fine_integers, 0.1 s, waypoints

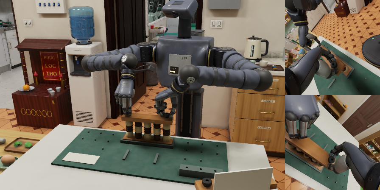R 532 -94 155, 0 -1 -100, 96 27 0, 23, tips 13 27 124, 24 65 125, 6 64 126, -10 43 56, -22 42 51. L 499 69 154, 0 1 -100, 20 98 1, 24, tips 16 -27 124, 24 -66 125, 7 -66 125, -10 -40 61, -21 -39 55. Base. Camera 1492 432 630, -85 -40 -35, -43 90 -2
53158,-9419,15463,18921,25006,-126,2275,1332,2663,12420,2422,6490,12515,600,6386,12553,-970,4314,5571,-2190,4169,5077,49948,6943,15400,3153,31227,96,2395,1619,-2694,12428,2374,-6589,12486,670,-6589,12516,-957,-3970,6110,-2140,-3934,5469,0,0,0

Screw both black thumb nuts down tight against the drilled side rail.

53256,-9380,15509,10688,29555,-86,3238,1342,2326,12426,2422,6990,12515,600,7086,12553,-970,4114,5971,-2189,4069,5377,49971,7052,15390,-6357,30755,13,2743,1712,-2538,12428,2377,-6865,12491,668,-6904,12529,-972,-3970,6143,-2094,-3938,5498,10,0,0
